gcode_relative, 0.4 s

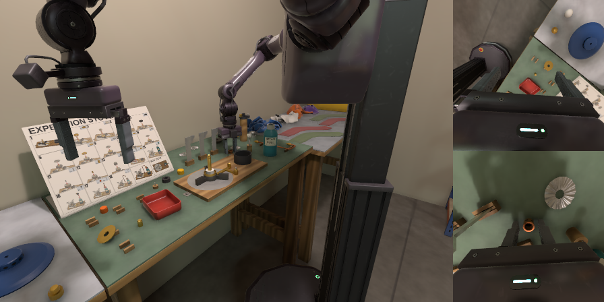R 368 -350 17, 0 0 -100, -77 -64 0, 37. L 467 366 281, 0 0 -100, 100 1 0, 110. Base. Camera 150 704 434, 20 -91 -36, -98 -21 -4

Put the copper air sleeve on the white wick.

T1 G91 G1 X-0.1 Y0.0 Z0.0 A-0.1 B-0.4 C0.0 S0.5
